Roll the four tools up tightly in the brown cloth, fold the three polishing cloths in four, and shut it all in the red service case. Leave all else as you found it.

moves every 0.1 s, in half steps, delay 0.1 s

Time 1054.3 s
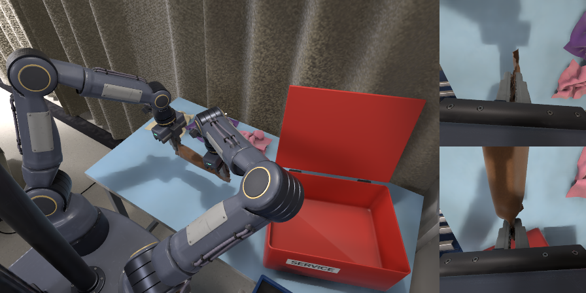C546 R507681396519598502551489586006e525605324 L465681425516599501562489578007e395584390

R495446493501498496500 L497444494499498496500
R495444493499496496500 L497444494499498494500
R495444493499496494500 L497446496499498494500
R495450493499498494500 L495450497499498496500
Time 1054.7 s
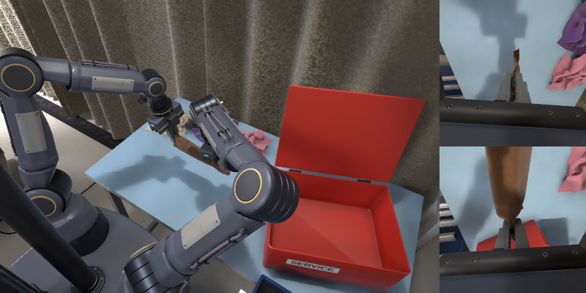C546 R506668394522598502548487587006e520600320 L464668424520598501560487579006e387583387

R495460495 L495458495500498498500
R497470496500500498500 L497470496500498498500
R497480496 L500482498
R497490496500498498500 L498490498
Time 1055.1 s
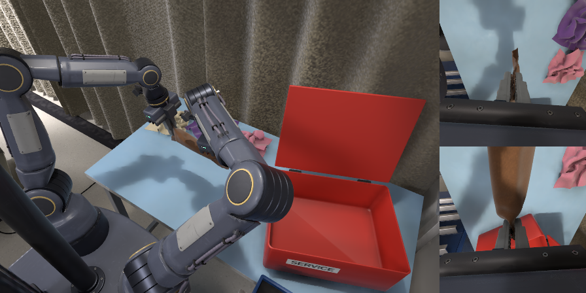C546 R506660394524597503547486587006e518597319 L464660423522598501559486580006e385582386

hold
hold
hold
hold
